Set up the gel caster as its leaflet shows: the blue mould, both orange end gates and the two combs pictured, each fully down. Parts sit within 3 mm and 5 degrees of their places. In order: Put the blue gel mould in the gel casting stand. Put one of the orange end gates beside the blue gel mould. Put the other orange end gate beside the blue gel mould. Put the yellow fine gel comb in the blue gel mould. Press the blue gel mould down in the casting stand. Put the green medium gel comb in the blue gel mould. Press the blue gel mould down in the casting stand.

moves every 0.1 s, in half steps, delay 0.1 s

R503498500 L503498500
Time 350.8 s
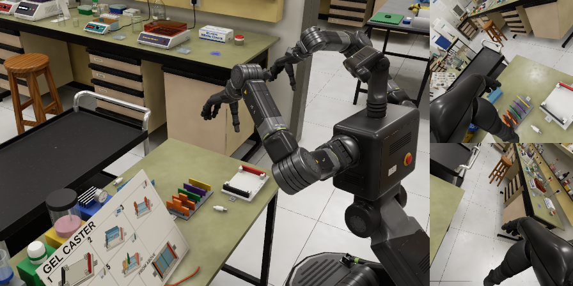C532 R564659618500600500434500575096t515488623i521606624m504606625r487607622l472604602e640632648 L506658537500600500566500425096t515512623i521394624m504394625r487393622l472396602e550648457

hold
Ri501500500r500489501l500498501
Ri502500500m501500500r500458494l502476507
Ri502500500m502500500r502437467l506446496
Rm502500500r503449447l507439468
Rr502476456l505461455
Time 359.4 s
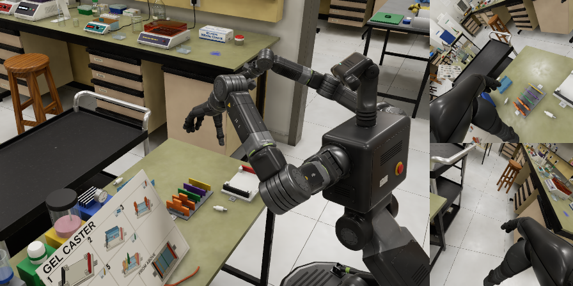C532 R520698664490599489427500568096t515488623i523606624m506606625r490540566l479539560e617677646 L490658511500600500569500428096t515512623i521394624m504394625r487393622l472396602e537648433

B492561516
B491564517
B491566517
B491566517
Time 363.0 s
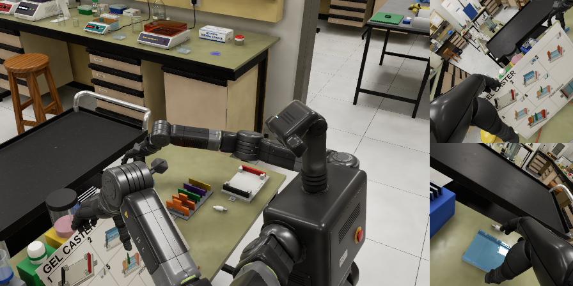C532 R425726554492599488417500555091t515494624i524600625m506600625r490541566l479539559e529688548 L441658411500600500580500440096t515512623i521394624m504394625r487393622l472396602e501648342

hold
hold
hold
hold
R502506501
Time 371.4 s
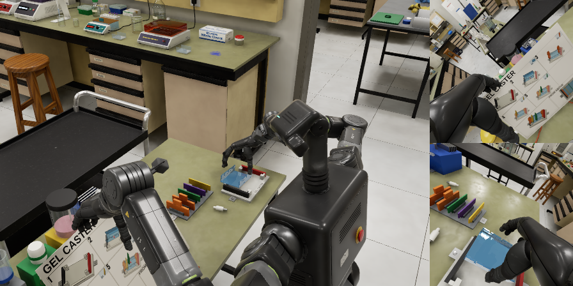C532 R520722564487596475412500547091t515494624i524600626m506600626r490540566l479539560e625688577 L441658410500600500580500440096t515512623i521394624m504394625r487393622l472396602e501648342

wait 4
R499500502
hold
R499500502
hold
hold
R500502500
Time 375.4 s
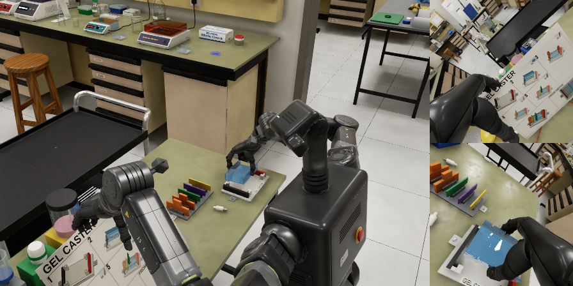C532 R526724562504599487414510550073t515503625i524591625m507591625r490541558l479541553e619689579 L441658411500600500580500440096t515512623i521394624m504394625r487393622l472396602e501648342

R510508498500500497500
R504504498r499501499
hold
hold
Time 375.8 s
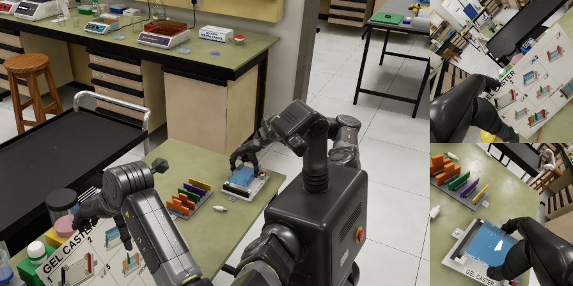C532 R527726561506599487414512550073t515503625i524591625m507591625r490542556l478541551e620689579 L441658411500600500580500440096t515512623i521394624m504394625r487393622l472396602e501648342

R500500500501500498500
R502506501
R499510502501500498500
R500512503
R499510502
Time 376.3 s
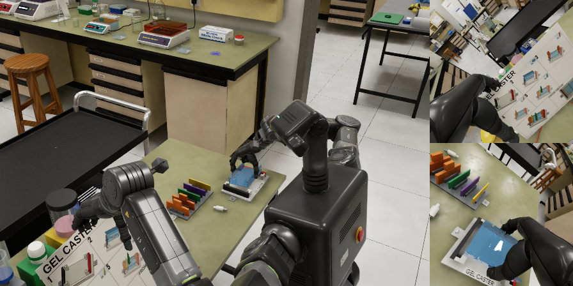C532 R527727562507599488414512550073t515503625i524591625m507591625r490542556l478541551e620690579 L441658410500600500580500440096t515512623i521394624m504394625r487393622l472396602e501648342

R499508502502500501500
R499508502503500503500
R500510500503498505500
R502512501505500507500
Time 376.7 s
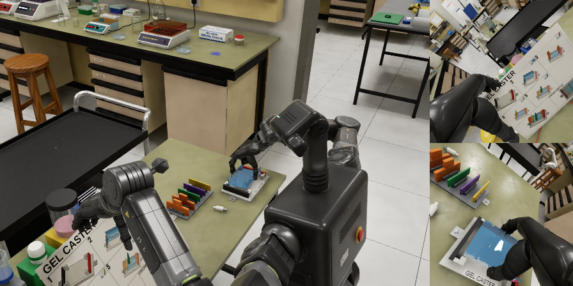C532 R527729562506599489414511550073t515503625i524591625m507591625r490542556l478541551e621690579 L441658411500600500580500440096t515512623i521394624m504394625r487393622l472396602e501648342

R503512500505500510500
R503510500505500510500
R503510500503500508500
R503510500505500507500
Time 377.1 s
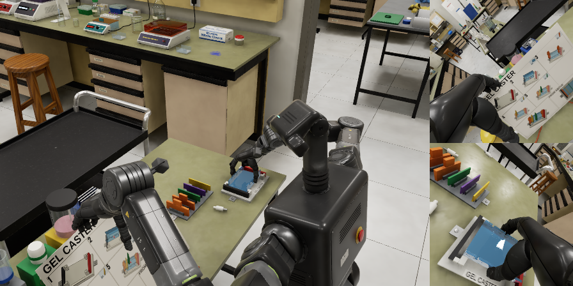C532 R527732562500600492413504550073t515503625i524590625m507590625r490542556l478541551e624690578 L441658410500600500580500440096t515512623i521394624m504394625r487393622l472396602e501648342

R503510497503500505500
R501506498
R502504501
R502502501
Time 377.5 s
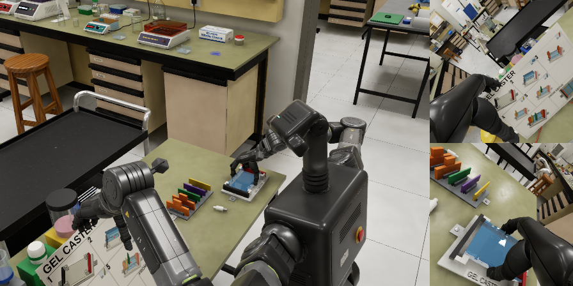C532 R527733562497600494413500550073t515503625i524590625m507590625r490542556l478541551e626690577 L441658410500600500580500440096t515512623i521394624m504394625r487393622l472396602e501648342

R502502501500500500500
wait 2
Rt500511500i500496500m500495500
Rt500501500i500499500m500499500
Rt500499500i500501500m500501500
Rt500498500i500501500m500501500
Rt500498500i500502500m500502500
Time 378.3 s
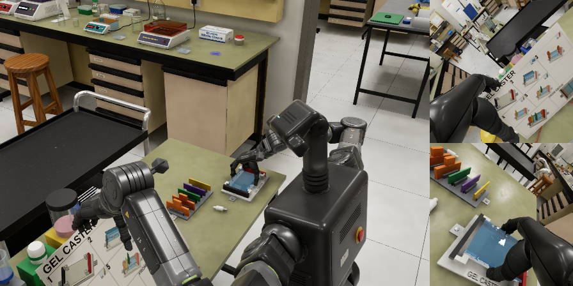C532 R528733562497600494413500550076t516501624i524592625m507592625r490542556l478541551e626690577 L441658410500600500580500440096t515512623i521394624m504394625r487393622l472396602e501648342

R500500500t500498500i500503500m500503500
Rt500495500i500507500m500507500r500498502l500499502
Rr500498506l500499503
Ri499503500r500499505l501497504
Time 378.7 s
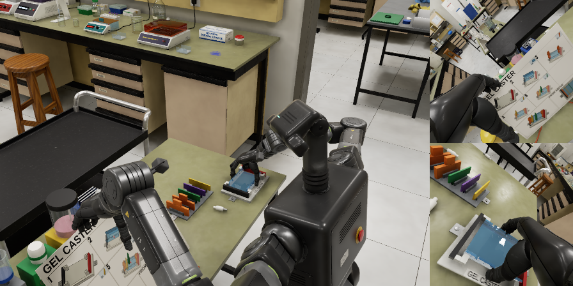C532 R528734562497600494413500550086t515497624i524598625m507597625r490541557l478541552e626690577 L441658410500600500580500440096t515512623i521394624m504394625r487393622l472396602e501648342

Rm499501500r500500503l501499505
R500490500r500500502
R500470500r500500502
R500442500r500500502l500500502
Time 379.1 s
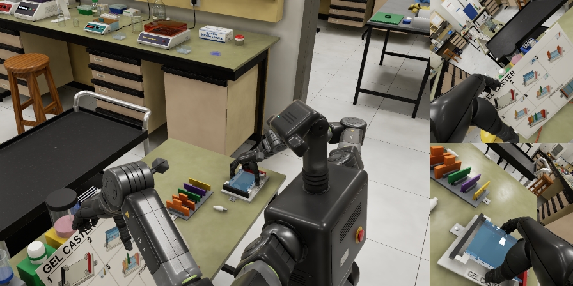C532 R528733562497600494413500550090t515495624i523599625m506599625r490540562l479539557e626690577 L441658410500600500580500440096t515512623i521394624m504394625r487393622l472396602e501648342

R496414499500498500500r500500502
R487410491500490500500t500506500i500494500m500494500r500500503l500500502e468482512
R467434479502474501500t500511500i500488500m500489500
R451464468502464501500t499512500i500487500m500488500
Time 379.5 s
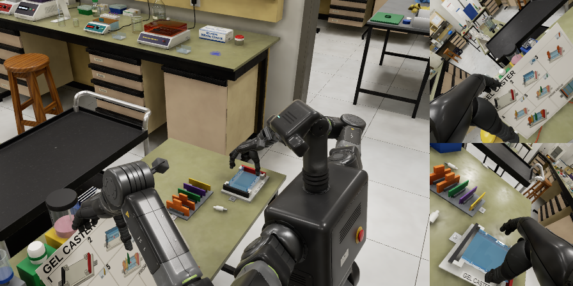C532 R526717560497600494411500546083t516498624i523595625m506596625r490540565l478539559e620687579 L441658410500600500580500440096t515512623i521394624m504394625r487393622l472396602e501648342

R444488464502458501500t499512500i500488500m500488500
R444496464502460501500t500512500i500487500m500488500
R444498464500458503500t500511500i500488500m500488500
R447498464500460503500t500510500i500488500m500488500
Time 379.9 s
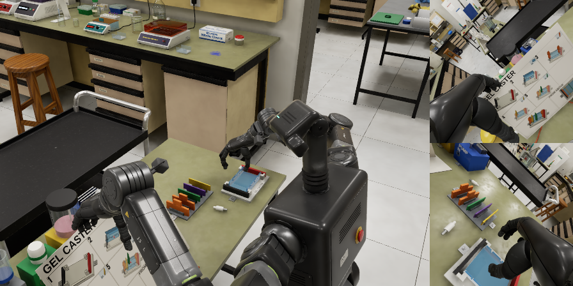C532 R515715553498600495402499520051t515513624i523578625m506580625r490540566l478539560e608690582 L441658411500600500580500440096t515512623i521394624m504394625r487393622l472396602e501648342

R447498464500460503500t500509500i500488500m500488500
R447498464502460504500t500509500i500490500m500488500
R445498462502458504500t500510500i500495500m500495500
R445498465502458501500t500504500i500497500m500496500
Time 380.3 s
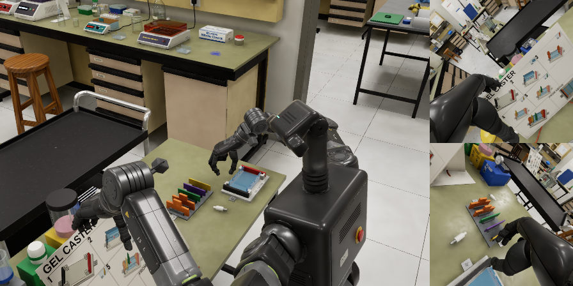C532 R504714546497600495400497492026t515524625i523565625m506565625r490540566l478539560e595693582 L441658410500600500580500440096t515512623i521394624m504394625r487393622l472396602e501648342

R447498464502458501500t500504500e430504495
R447498464500460503500t500502499e433502492
R447498464500460503500t501508498i500496499m500496499r500500498l501500498
R447498464500460503500t500501500i500499500m501500500r501500500l501500500
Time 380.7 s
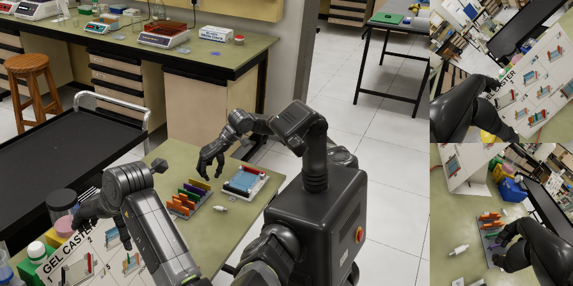C532 R493714539498600495407496464018t515530624i523563625m506563625r490540566l478539560e581694581 L441658410500600500580500440096t515512623i521394624m504394625r487393622l472396602e501648342

R447498464502460504500t500505499i500498499m500498499r500500499l501500499
R447498464502460504500t499498501i500502501m500501501r500500501l500500501
R447498464502460501500
R448496465502460501500
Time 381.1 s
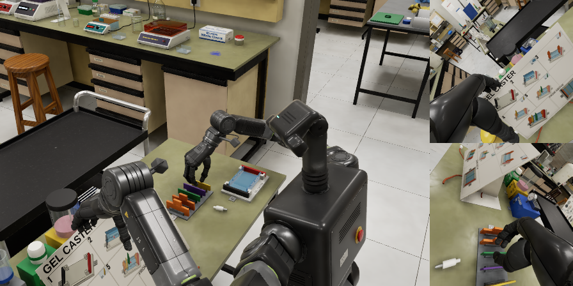C532 R482714532498600496420496440014t515533624i523562625m506562625r490540565l479539559e566695576 L441658410500600500580500440096t515512623i521394624m504394625r487393622l472396602e501648342

R448496462500458503500
R449502464502460504500
R451512465502460504500
R460524473502468501500
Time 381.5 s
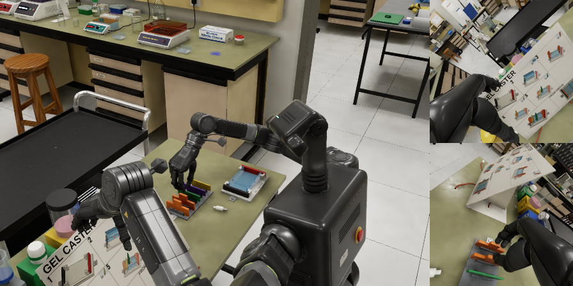C532 R471715524498600496440496420017t515531624i523563626m506562626r490540566l479539560e551695569 L441658410500600500580500440096t515512623i521394624m504394625r487393622l472396602e501648342

R479536484
R495536496
R503520503500500503500
R503504503
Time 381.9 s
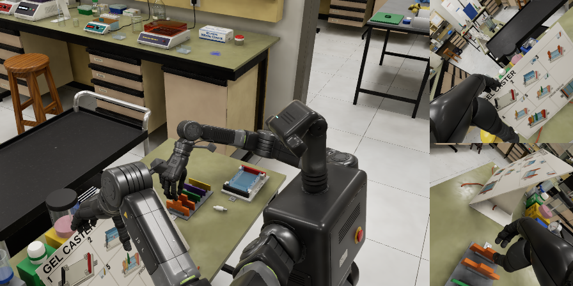C532 R467721521499600496450496414017t515531624i523563626m506562626r490540566l479539560e548698566 L441658411500600500580500440096t515512623i521394624m504394625r487393622l472396602e501648342

hold
hold
hold
hold
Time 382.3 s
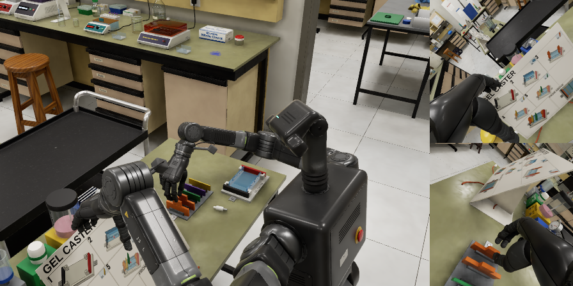C532 R466722521498600496450495414017t515531624i523563626m506562626r490540566l479539560e548698566 L441658410500600500580500440096t515512623i521394624m504394625r487393622l472396602e501648342

hold
R504496501
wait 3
R503510500
R504522498
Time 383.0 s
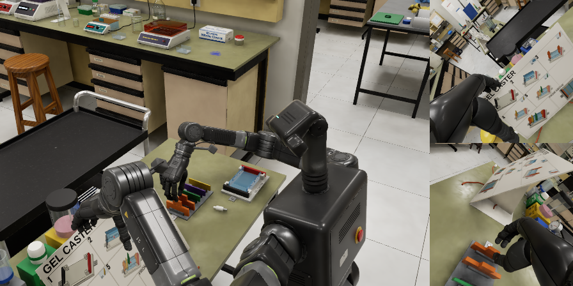C532 R467722522497600496450495414017t515531624i523563626m506562626r490540566l479539560e548698566 L441658410500600500580500440096t515512623i521394624m504394625r487393622l472396602e501648342

R504530498
R503526500e503508500
hold
R503504500500500500500
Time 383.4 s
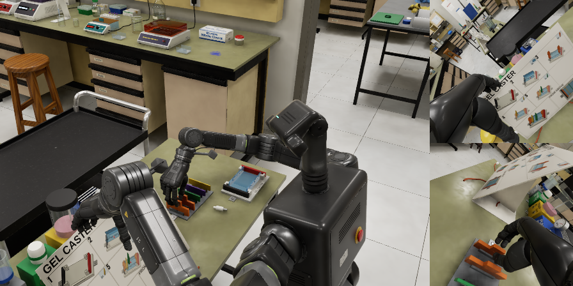C532 R467727521498600496450496414017t515531624i523563626m506562626r490540566l479539560e549700566 L441658411500600500580500440096t515512623i521394624m504394625r487393622l472396602e501648342

R503498500
Rt500503500i500496499m500496499
Rt500505500i500493499m500494499
Rt500505500
Rt500505500i500496500m500496500
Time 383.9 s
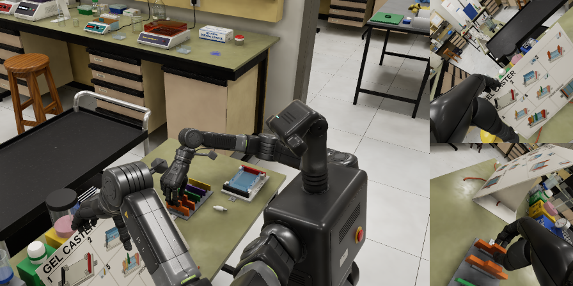C532 R467727521498600496450496414007t515535624i524557625m506557625r490540566l479539560e549700566 L441658411500600500580500440096t515512623i521394624m504394625r487393622l472396602e501648342

Rt500505500i500496500m500496500
Rt500499500i500501500m500498500
Rt501506498i499498499m500498499l500500499
Rt502514495i499495498m500496497r500500497l500500497
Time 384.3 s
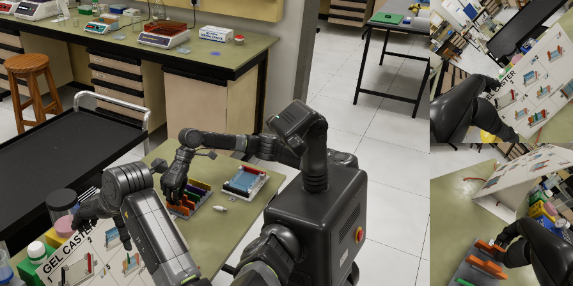C532 R467727521498600496450496414006t515535625i524556625m506556625r490540566l479539560e549700566 L441658410500600500580500440096t515512623i521394624m504394625r487393622l472396602e501648342

R503496500t502519493i499492497m500494496l501500497
R503478500t502517494m499493496r500500497
R503456500t501516494i498491497m499492496r500500497l501501498
R502428501l501500498
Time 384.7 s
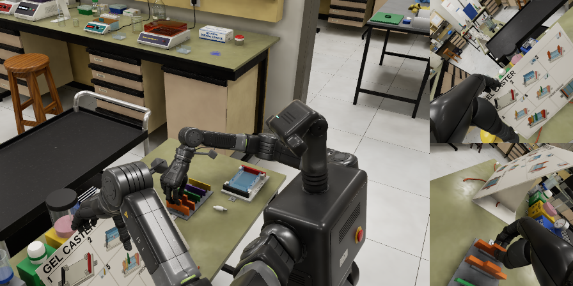C532 R467724521498600496450495414003t515538624i524556625m506556625r490540562l479540556e548699566 L441658411500600500580500440096t515512623i521394624m504394625r487393622l472396602e501648342

R507412504r500500497l500500498
R535418518m500492497r500500497l500500498
R567444532
R591474545r500501497l500501498e574496549
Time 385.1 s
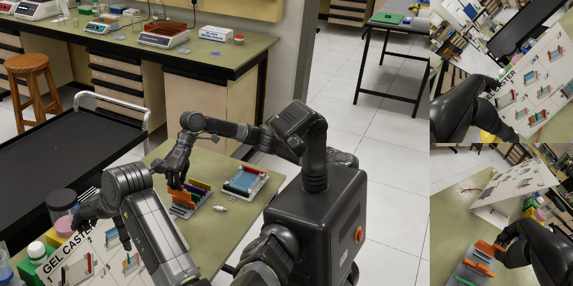C532 R473709524498600496450496414003t515538624i524556625m507556625r490540559l479540554e551693569 L441658410500600500580500440096t515512623i521394624m504394625r487393622l472396602e501648342

R601490549
R602500550
R604500551t502516494m499492496r500501499l500501498
R605502550
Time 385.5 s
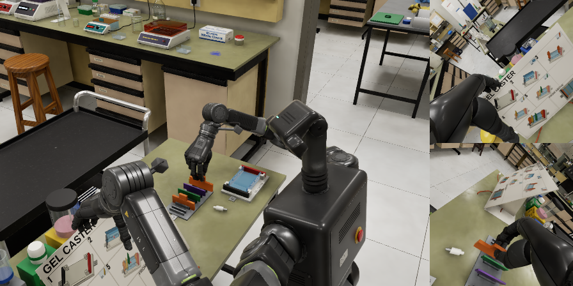C532 R492709534497600496450495414003t515538624i524555625m507556625r490541557l478541552e569694578 L441658411500600500580500440096t515512623i521394624m504394625r487393622l472396602e501648342

R605502550
R602502550r499501499e608498520
R600506550
R579524540
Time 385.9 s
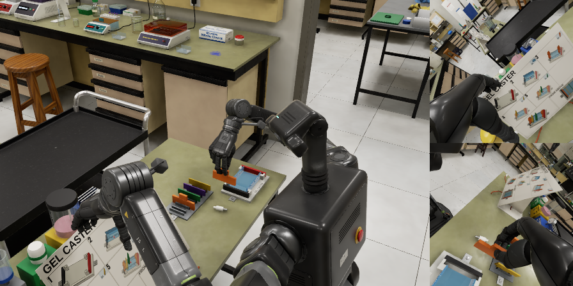C532 R512709543497600496450495414003t515538624i524556625m506556625r490542556l478542551e591695582 L441658410500600500580500440096t515512623i521394624m504394625r487393622l472396602e501649342

R554542526
R526550512
R509544505
R502528501
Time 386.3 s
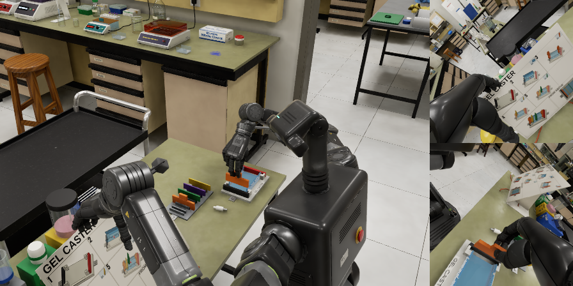C532 R519718547498600496450495414003t515538624i524556625m506556625r490542556l478542551e601697582 L441658411500600500580500440096t515512623i521394624m504394625r487393622l472396602e501649342

hold
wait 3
R500498500
hold
R499500502
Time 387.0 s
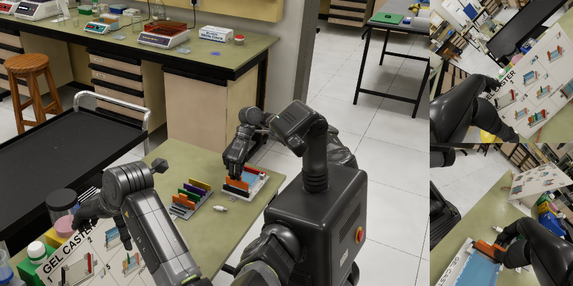C532 R519719547498600496450495414003t515538624i524556625m506556625r490542556l478542551e601698581 L441658411500600500580500440096t515512623i521394624m504394625r487393622l472396602e501649342

hold
hold
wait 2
R503500503498500499500
R506502505496500499500
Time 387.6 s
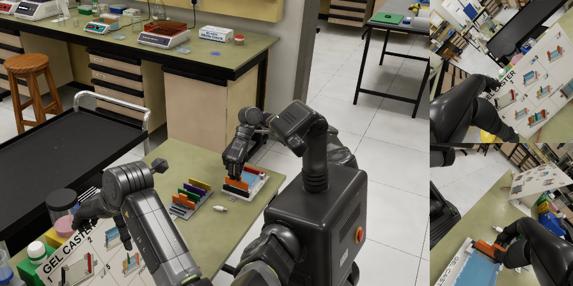C532 R519720547498600496450495414003t515538624i524556625m506556625r490542556l478542551e601698581 L441658410500600500580500440096t515512623i521394624m504394625r487393622l472396602e501649342

R506506505
R503506503
R500508500
R500510500
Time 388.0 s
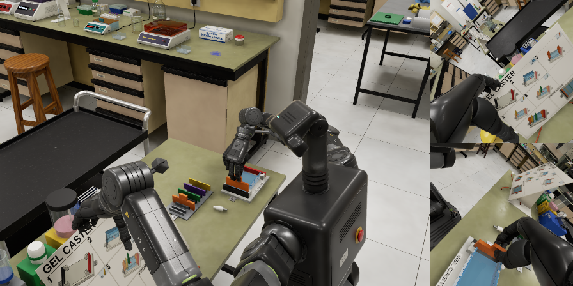C532 R520721548498600494450494414003t515538624i524556625m506556625r490542556l478542551e602699581 L441658411500600500580500440096t515512623i521394624m504394625r487393622l472396602e501649342

R502512501
R503510500
R503510500
R500510500
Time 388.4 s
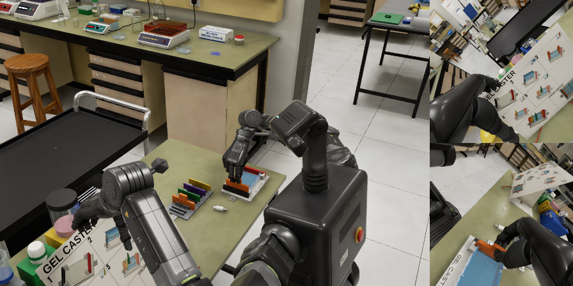C532 R520723547498600494450494414003t515538624i524556625m506556625r490542556l478542551e602700581 L441658411500600500580500440096t515512623i521394624m504394625r487393622l472396602e501649342

R502512501
R500510500
R502508501
R500504500
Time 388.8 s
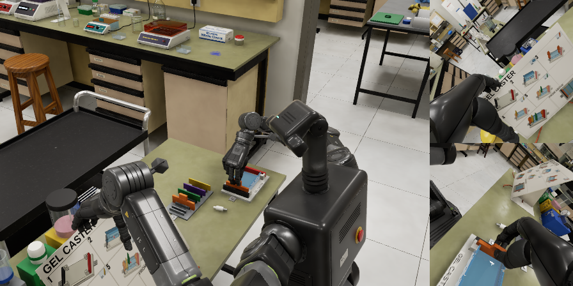C532 R520726548498600494450494414003t515538624i524556625m506556625r490542556l478542551e603700581 L441658411500600500580500440096t515512623i521394624m504394625r487393622l472396602e501649342

hold
hold
Rt501508497i499496498m499496498
Rt501500500i500500501m500499500
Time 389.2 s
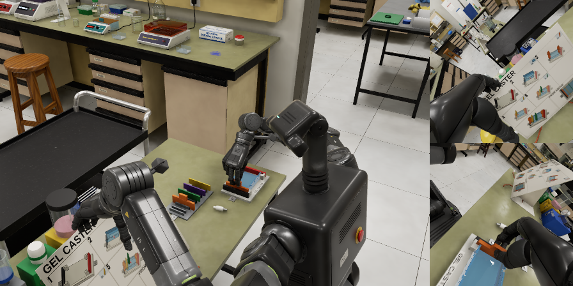C532 R520726548498600494450494414003t515537624i523555625m506556625r490542556l478542551e603700581 L441658410500600500580500440096t515512623i521394624m504394625r487393622l472396602e501649342

Rt500499500i500501500m500501500
Rt500499500i500502500m500502500
Rt500499500i500502500m500503500
Rt500498500i500503500m500503500
Rt500496500i500504500m500504500r500500503l500499503
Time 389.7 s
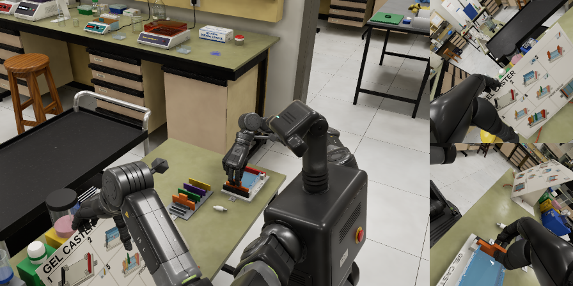C532 R519726548498600494450494414008t515535624i524558626m506558625r490542556l478542551e603701581 L441658411500600500580500440096t515512623i521394624m504394625r487393622l472396602e501649342

Rr500499503
Rr500498507l501498506
Ri500501500m500501500r500500504l500499503
R502488501r500500503
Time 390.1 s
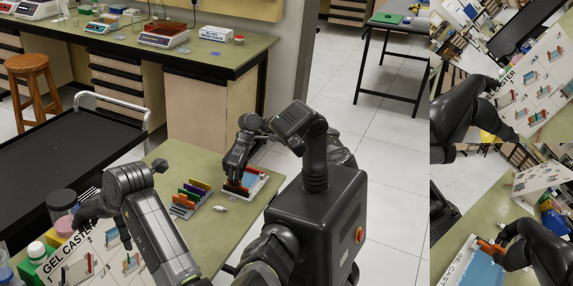C532 R519726548498600494450494414015t515532624i524562626m506562625r490541561l478540555e603701581 L441658411500600500580500440096t515512623i521394624m504394625r487393622l472396602e501649342

R502468501r500500502l500500502
R488450495i500501500m500501500r500500502
R465440485r500500502
R435450475r500500502l501500502e418484503
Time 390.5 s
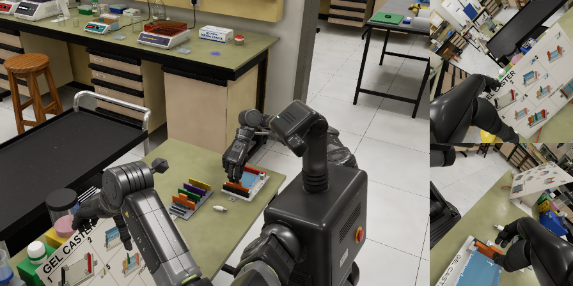C532 R518720547498600494450494414016t515531624i524562626m506563625r490541564l478540558e598699581 L441658411500600500580500440096t515512623i521394624m504394625r487393622l472396602e501648342

R410472466
R395490459503500500500
R389498456r500499501
R391496458
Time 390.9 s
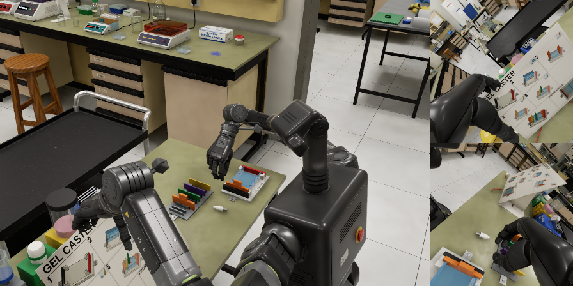C532 R500714540499600495450495414017t515531624i524563626m506563625r490541566l479539559e576697579 L441658411500600500580500440096t515512623i521394624m504394625r487393622l472396602e501648342

R392496459
R395502459
R403514462503502503500
R426528472e441498467
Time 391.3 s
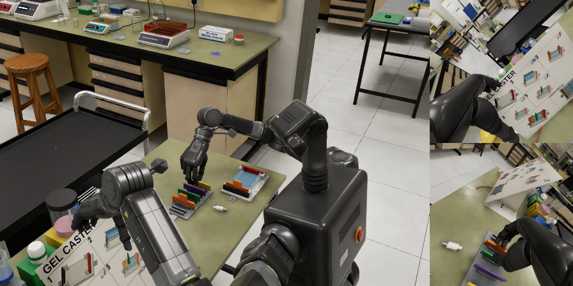C532 R478715532499600495450496414017t515531624i524563626m506563625r490540566l479540559e556696571 L441658410500600500580500440096t515512623i521394624m504394625r487393622l472396602e501648342

R464538487
R491534498500500503500
R504520501
hold
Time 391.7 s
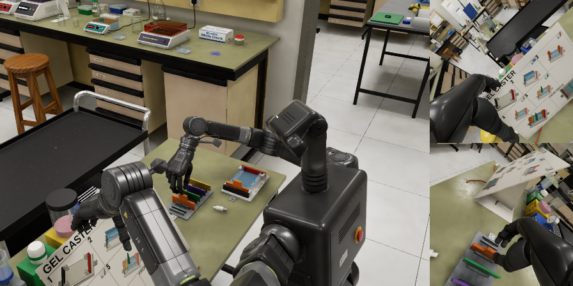C532 R471721529499600496450496414017t515531624i524563626m506563625r490540566l479540559e553698569 L441658411500600500580500440096t515512623i521394624m504394625r487393622l472396602e501648342

hold
hold
R503510500
R503520500499500502500
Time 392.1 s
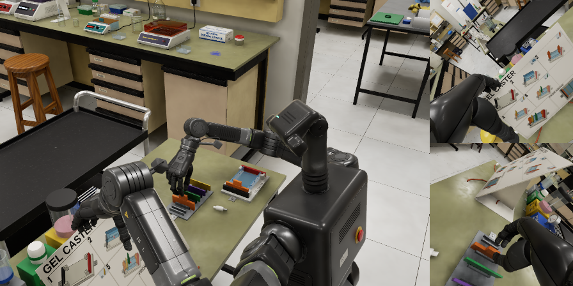C532 R471722529498600496450496414017t515531624i524563626m506563625r490540566l479540559e553698569 L441658410500600500580500440096t515512623i521394624m504394625r487393622l472396602e501648342

R503528500
R503524500
R503514500
hold
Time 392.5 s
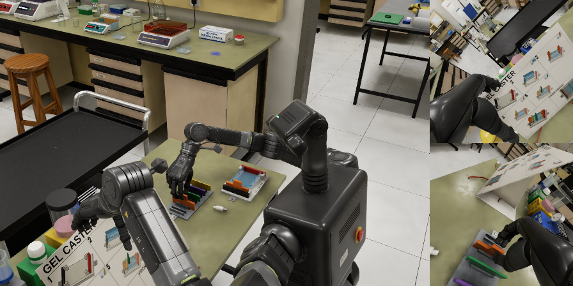C532 R471727529498600496450495414017t515531624i524563626m506563625r490540566l479540559e554701569 L441658411500600500580500440096t515512623i521394624m504394625r487393622l472396602e501648342

R502500501
Rt500503500i500497500m500498500
Rt500505500i500494500m500495500
hold
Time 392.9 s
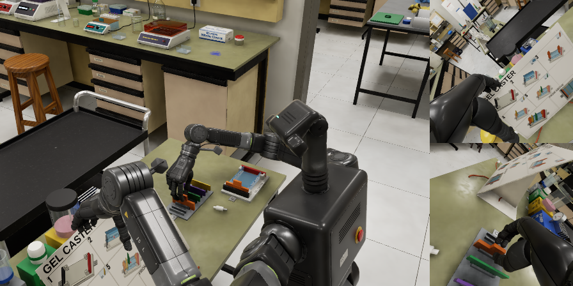C532 R471728529498600496450495414014t515533624i524561626m506562625r490540566l479540559e554701569 L441658410500600500580500440096t515512623i521394624m504394625r487393622l472396602e501648342

Rt500504500i500494500m500495500
Rt500504500i500494500m500495500
Rt500499500i500498500m500495500
Rt500501500i500498499m500499500
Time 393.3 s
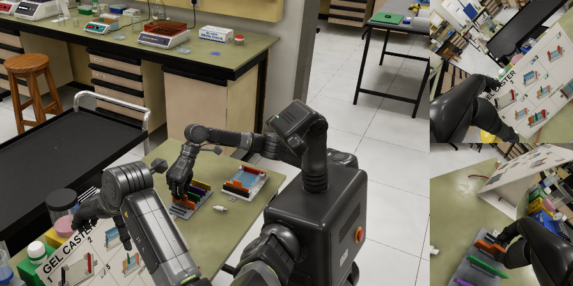C532 R471727529498600496450495414006t515536625i524556626m506556626r490540566l479540559e554701569 L441658410500600500580500440096t515512623i521394624m504394625r487393622l472396602e501648342

Rt501509497i499495498m500498498r500500499
Rt502517494i498493497m500496497r500500497l500500497
Rt502520492i498491496m499493496
R503494500t502518493i498490496r500500497l501500497
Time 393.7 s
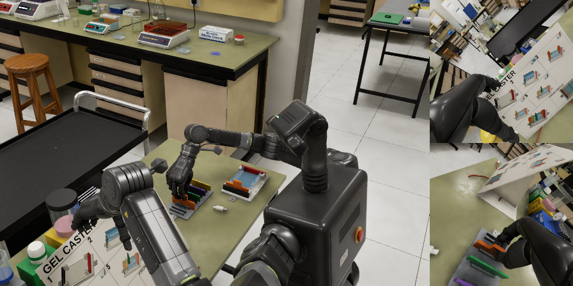C532 R471728529498600496450495414004t515537624i524555626m507556625r490540564l479540558e554701569 L441658411500600500580500440096t515512623i521394624m504394625r487393622l472396602e501648342

R503478500t502517494r500500497l501501498
R503456500l501501498
R503428500r500500497l500500498
R507410504r500500497l500500498
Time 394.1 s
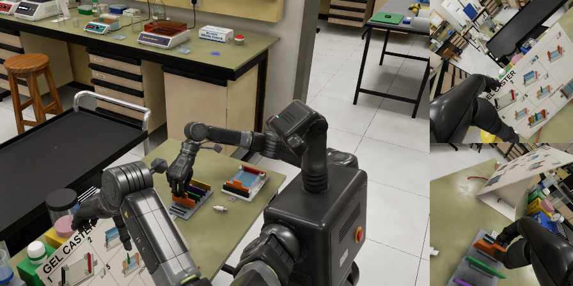C532 R471723529498600496449495414003t515537624i524554625m506556625r490540561l479540555e553698569 L441658411500600500580500440096t515512623i521394624m504394625r487393622l472396602e501648342

R531418522e514458518
R561444543r500501497l500501498e545474531
R582472561e574494541
R591490566e582506537
